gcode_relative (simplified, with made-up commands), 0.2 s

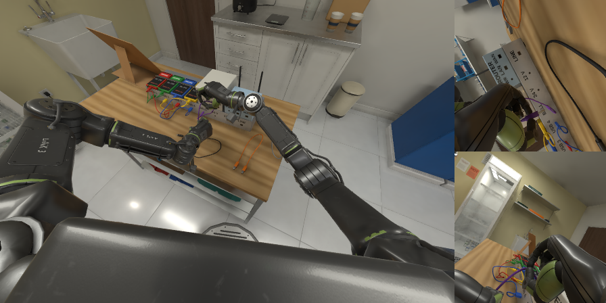R 575 174 201, 19 70 -69, 36 60 71, 0, tips 18 38 107, 20 51 109, 7 45 63, -10 44 55, -22 42 51. L 543 197 95, 78 54 -33, -53 84 12, 1, tips 17 -34 107, 18 -56 109, 6 -43 74, -10 -40 66, -21 -39 59. Base. Head 7 57. Camera 94 10 603, 54 7 -84, 12 -99 0

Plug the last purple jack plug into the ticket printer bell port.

T2 G91 G1 X0.2 Y-0.1 Z-0.3 A0.0 B0.0 C0.0 S0.0
T2 M100 (thumb) 0.4 0.7 -1.7
T2 M100 (index) 0.5 -1.0 -2.3
T2 M100 (middle) 0.1 0.1 -1.2
T2 M100 (ring) 0.0 0.0 -1.1
